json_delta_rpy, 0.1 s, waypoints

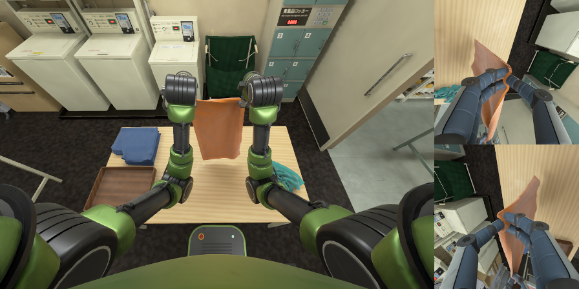R 612 -109 1338, 41 8 -91, -91 3 -41, 0, tips 0 -11 145, 12 3 146, -12 5 147. L 613 106 1338, 41 0 -91, 90 20 40, 0, tips 0 6 144, 12 -6 146, -12 -7 146. Base. Head 0 57. Camera 124 0 1781, 53 0 -85, 0 -100 0

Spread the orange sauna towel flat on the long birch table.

{"right": {"position": {"x": 34.7, "y": -0.1, "z": 3.6}, "rotation": {"roll": 0.2, "pitch": 0.0, "yaw": 0.8}, "thumb": {"thumb_x": 0.0, "thumb_y": 20.4, "thumb_z": -10.4}, "index": {"index_x": 0.0, "index_y": -16.2, "index_z": -8.2}, "middle": {"middle_x": 0.0, "middle_y": -17.2, "middle_z": -8.9}}, "left": {"position": {"x": 35.6, "y": 0.5, "z": 4.4}, "rotation": {"roll": -0.4, "pitch": 0.3, "yaw": 0.5}, "grip": 0.01, "thumb": {"thumb_x": 0.0, "thumb_y": -19.1, "thumb_z": -10.8}, "index": {"index_x": 0.0, "index_y": 15.2, "index_z": -7.4}, "middle": {"middle_x": 0.0, "middle_y": 15.5, "middle_z": -7.3}}, "base": {"forward": 0.0, "left": 0.1, "turn_left": 0.0}, "head": {"pan": 0.2, "tilt": 0.0}}
